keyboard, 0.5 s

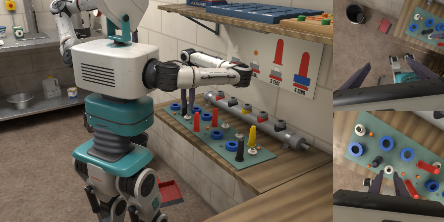R 98 635 1433, 0 100 0, 73 0 -68, 35. L -218 393 1567, 0 100 0, 85 0 -53, 128. Base. Camera 718, 0 42 91, 100 1 0

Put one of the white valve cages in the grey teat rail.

R> d1 f19 q3
